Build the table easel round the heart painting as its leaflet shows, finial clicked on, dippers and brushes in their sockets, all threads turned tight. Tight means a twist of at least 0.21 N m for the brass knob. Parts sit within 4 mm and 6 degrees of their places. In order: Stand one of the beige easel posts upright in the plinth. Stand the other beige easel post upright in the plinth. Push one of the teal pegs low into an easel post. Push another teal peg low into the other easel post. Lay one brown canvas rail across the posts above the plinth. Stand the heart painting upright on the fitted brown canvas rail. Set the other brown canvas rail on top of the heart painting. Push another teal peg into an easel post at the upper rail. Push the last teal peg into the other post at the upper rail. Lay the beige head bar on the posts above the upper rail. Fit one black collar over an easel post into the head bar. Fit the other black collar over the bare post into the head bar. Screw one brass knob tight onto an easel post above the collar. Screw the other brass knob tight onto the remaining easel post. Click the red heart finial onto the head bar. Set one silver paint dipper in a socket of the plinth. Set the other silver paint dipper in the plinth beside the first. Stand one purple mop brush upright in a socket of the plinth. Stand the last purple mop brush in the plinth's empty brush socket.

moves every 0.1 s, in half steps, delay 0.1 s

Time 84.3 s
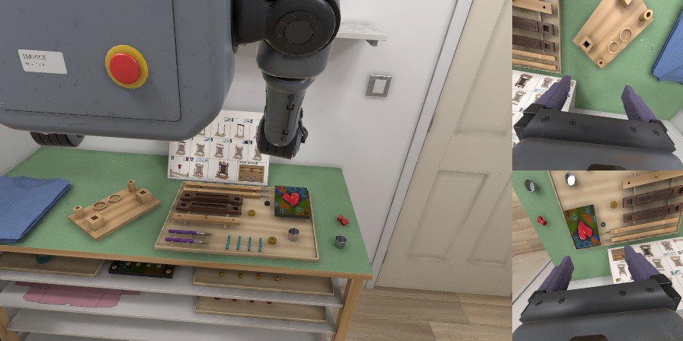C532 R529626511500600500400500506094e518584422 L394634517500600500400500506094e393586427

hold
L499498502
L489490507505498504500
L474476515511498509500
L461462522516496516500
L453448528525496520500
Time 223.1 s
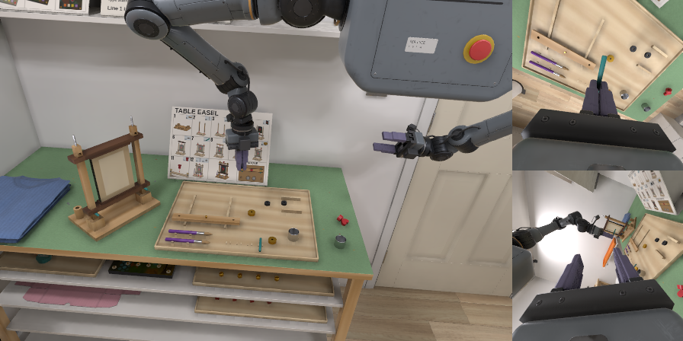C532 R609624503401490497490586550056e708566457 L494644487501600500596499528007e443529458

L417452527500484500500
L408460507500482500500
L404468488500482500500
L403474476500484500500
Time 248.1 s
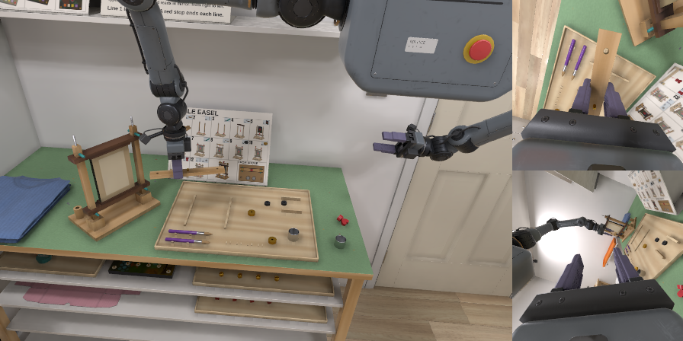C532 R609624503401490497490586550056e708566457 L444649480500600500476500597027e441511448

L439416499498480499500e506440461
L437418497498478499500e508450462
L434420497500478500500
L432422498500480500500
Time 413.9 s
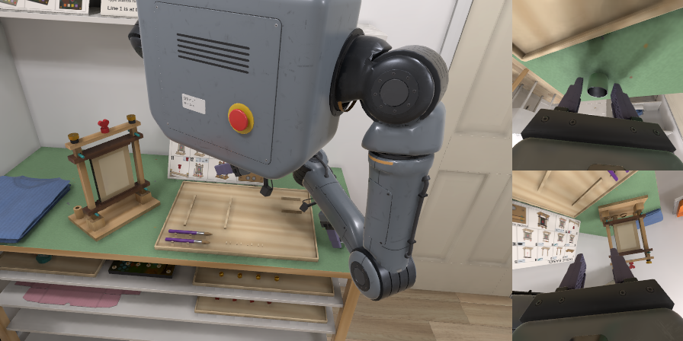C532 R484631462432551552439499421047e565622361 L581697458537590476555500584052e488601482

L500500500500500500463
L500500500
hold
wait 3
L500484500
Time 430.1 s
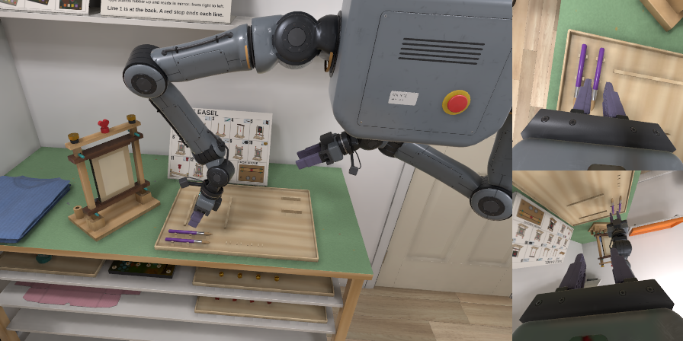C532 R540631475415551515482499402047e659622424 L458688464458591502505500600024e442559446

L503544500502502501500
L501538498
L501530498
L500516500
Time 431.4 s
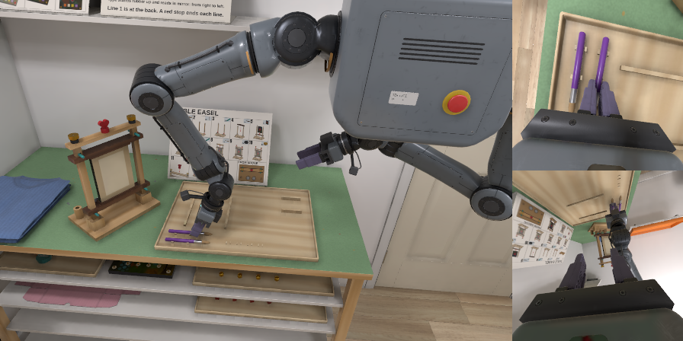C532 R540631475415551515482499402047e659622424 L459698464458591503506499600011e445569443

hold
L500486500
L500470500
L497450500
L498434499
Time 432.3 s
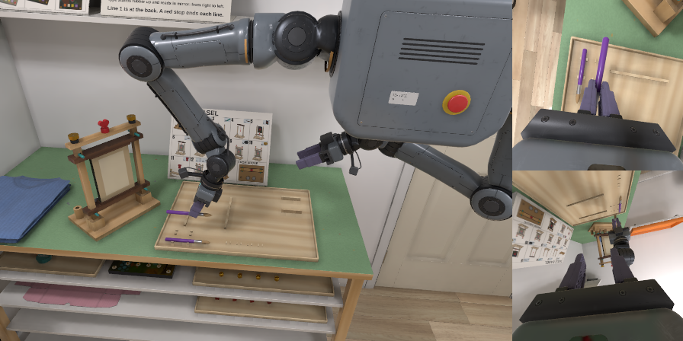C532 R540631475415551515482499402047e659622424 L459675464458591504506499600011e440550449

L500412500
L500420500
L500440500
L499462502
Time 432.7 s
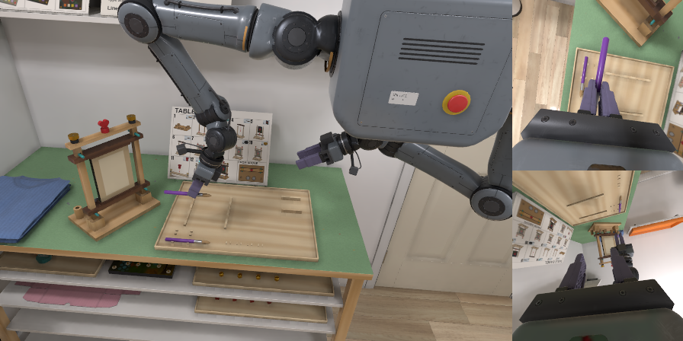C532 R540631475415551515482499402047e659622424 L459656464458591503506499600011e441531457

L499482502
hold
hold
B500501500
B501505503
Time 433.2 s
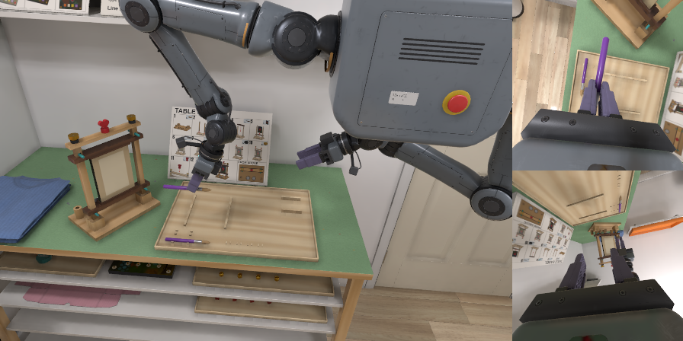C532 R540631475415551515482499402047e659622424 L459653464458591503506499600011e442525458

B504512509
B507521517
B510530523
B512538528
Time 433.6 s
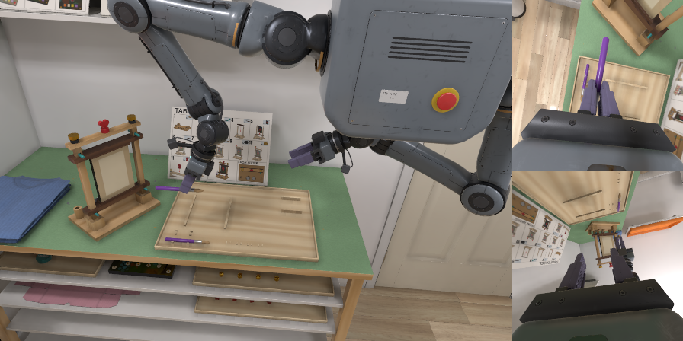C532 R532631476415551512486499401047e654622428 L451653462458591502503499600011e436525456

B514544534
B516550539
L498500499 B518555542
B518560545
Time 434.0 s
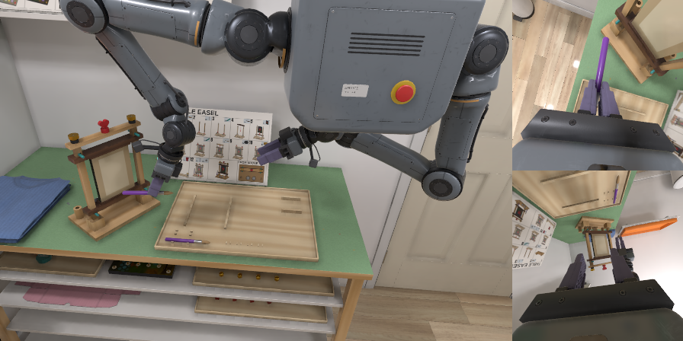C532 R506631479414551502497499400047e634622443 L427653456458591497492499600011e415525449

B519563548
B519564549
B519564549
B519564549
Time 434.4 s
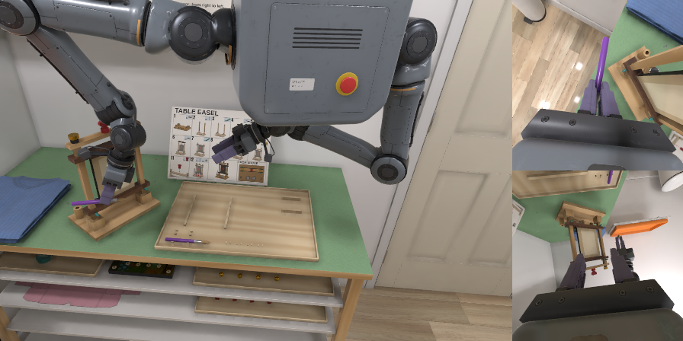C532 R471631477415551489512499401047e604622461 L396653443459591491477499597011e386525435

B519562547
B518558545
B517554542
B515549538
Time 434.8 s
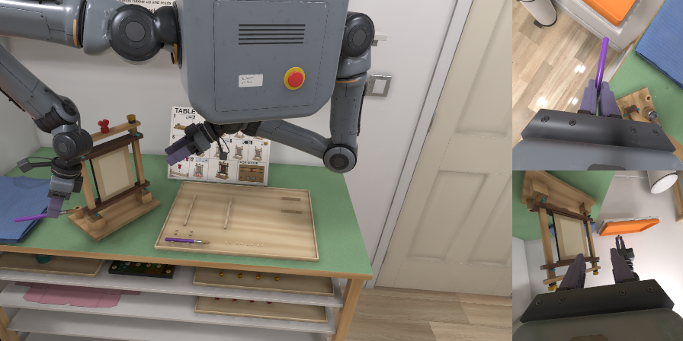C532 R437631471417551477526499404047e571622474 L369653426461591485463499593011e359525416

B513543532
B512535527
B509527522
B506519515
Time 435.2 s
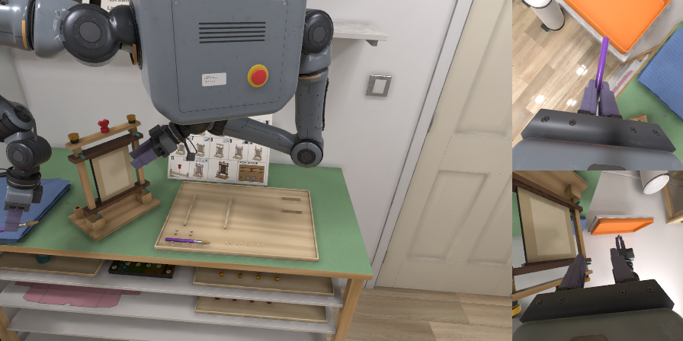C532 R416631464420551469535499406047e547622480 L352653412462591481454499589011e342525400

B504511508
hold
hold
hold
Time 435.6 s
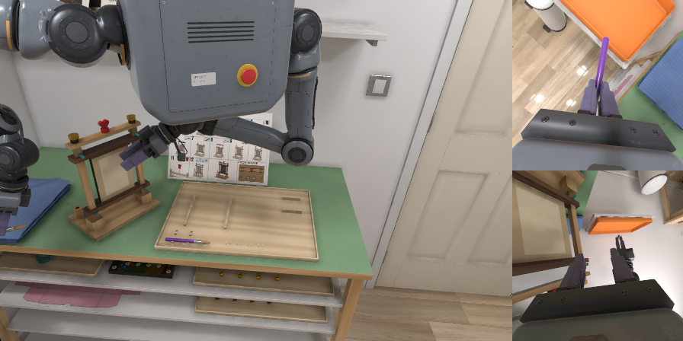C532 R411631462421551467537499407047e539622481 L349653409463591480452499588011e338525395

hold
hold
hold
L502496504505498497500
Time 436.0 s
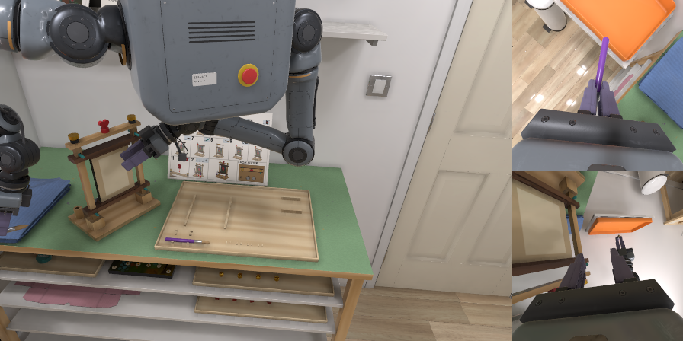C532 R411631462421551467537499407047e540622481 L349653409463591480452499588011e338525395

L502490510511498493500
L503484518516496487500
L506480531524496481500
L506480546531494479500
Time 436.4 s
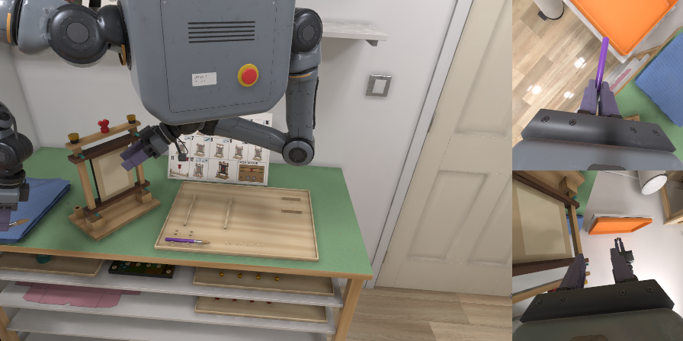C532 R411631462421551467537499407047e540622481 L350650412470595488450495586011e338517398

L508484556532494477500
L510490560530494476500
L507494563528494476500
L509496565527494473500
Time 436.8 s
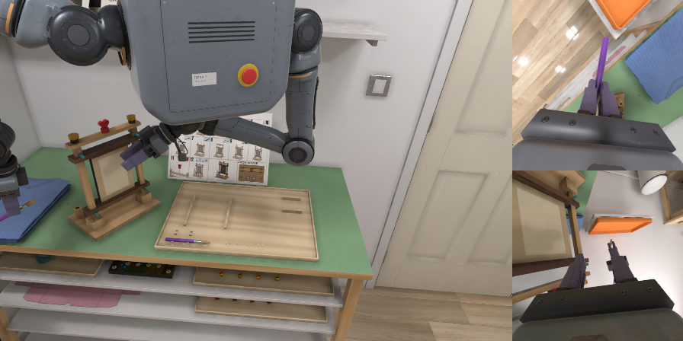C532 R411631462421551467537499407047e540622481 L352647425487599510444485581011e341507400

L510498566527492473500
L509502567527492473500
L509502567527494473500
L507502566525494474500
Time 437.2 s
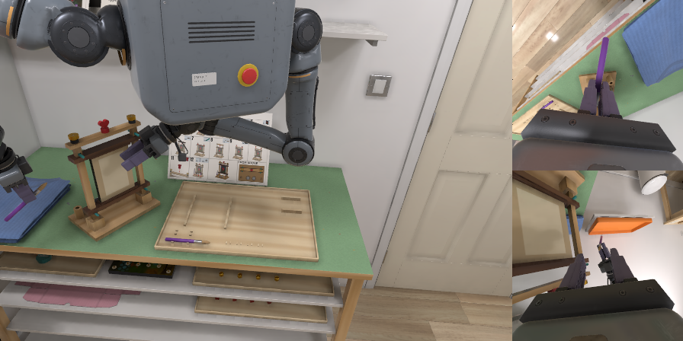C532 R411631462421551467537499407047e540622481 L354647440506595530436481574011e342508397

L509504565523494472500
L509506567524494471500
L509508565524494471500
L509510562524496471500
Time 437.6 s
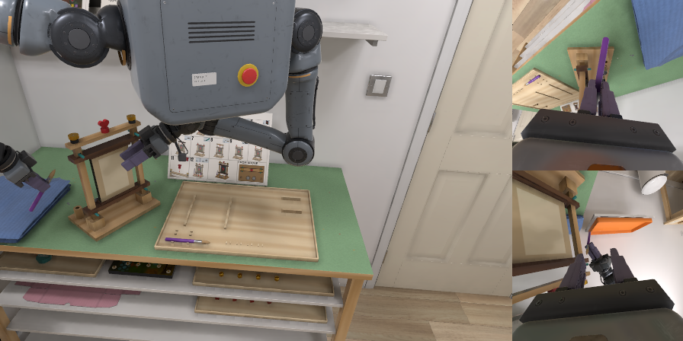C532 R411631462421551467537499407047e540622481 L356648454524585547428483568011e340517393

L509510562523496470500
L508512559521496468500
L508514556520496470500
L507518550520496470500
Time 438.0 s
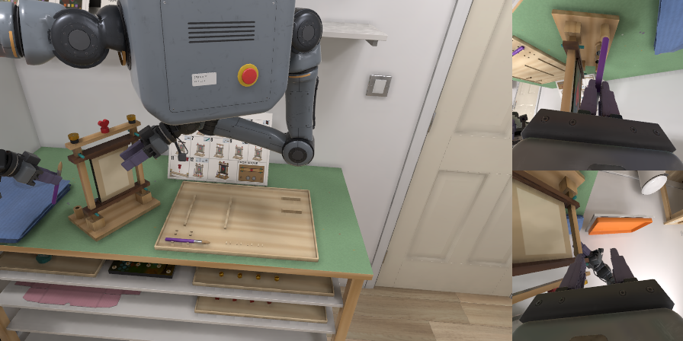C532 R411631462421551467537499407047e540622481 L358651468541567562423490563011e339533390

L505522544520498470500
L504526532519498471500
L503530521516498477500
L502534510509500486500
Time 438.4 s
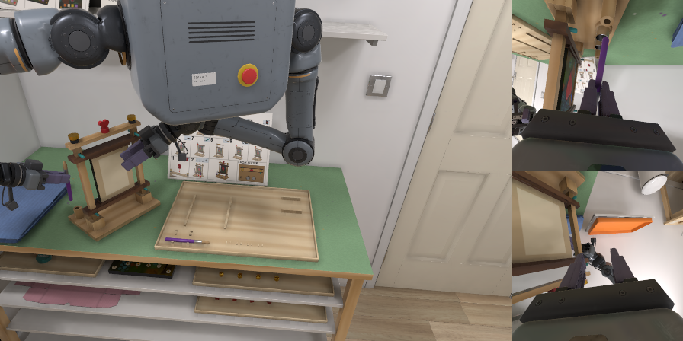C532 R411631462421551467537499407047e540622481 L359656476553547571421498561011e340552390

L502532504502500494500
L499520502
hold
hold
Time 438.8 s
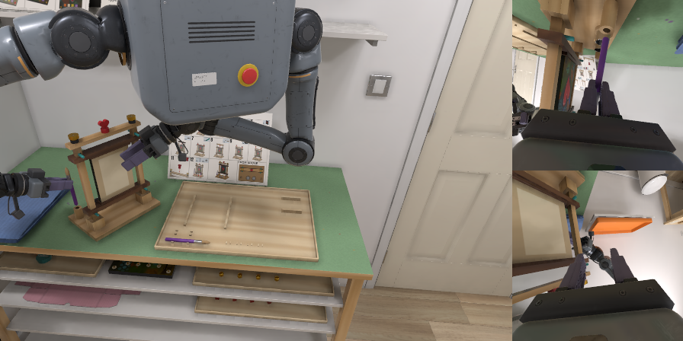C532 R411631462421551467537499407047e540622481 L359662477555542572420500561011e343562390

hold
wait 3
L501508498501500498500
L501514498
L503514500
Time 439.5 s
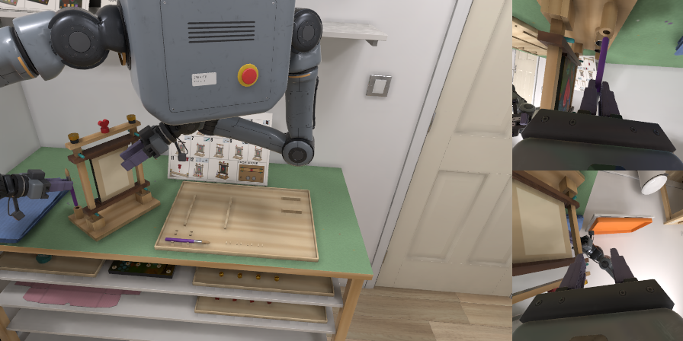C532 R411631462421551467537499407047e540622481 L359663477555542572420501561011e343563391

L500512500502500501500
L500510500
L500508500
L500506500
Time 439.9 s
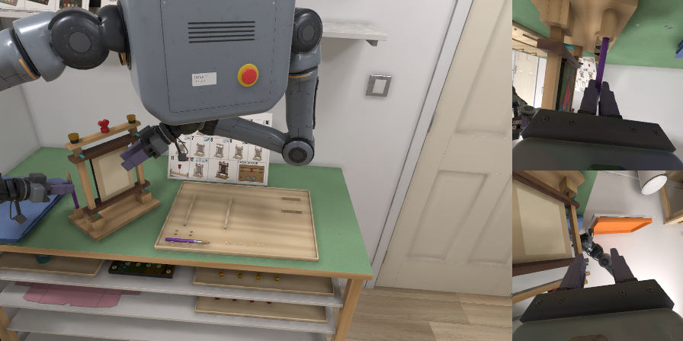C532 R411631462421551467537499407047e540622481 L359665477555541572420500561011e344566391

hold
hold
hold
L500510500
L500522500
